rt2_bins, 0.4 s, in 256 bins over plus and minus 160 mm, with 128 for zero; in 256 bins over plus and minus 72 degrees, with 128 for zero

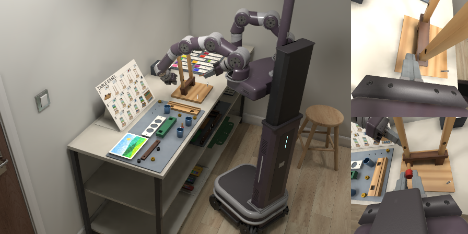R 415 105 972, 62 55 -56, 64 -77 -5, 17. L 551 257 908, 24 -67 -70, -86 -47 17, 0. Base. Camera -1234 1553 2112, 67 -49 -56, -59 -81 0

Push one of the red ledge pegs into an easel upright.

0 160 169 102 131 119 114 255 128 128 128 128 128 128 255 128 128 128
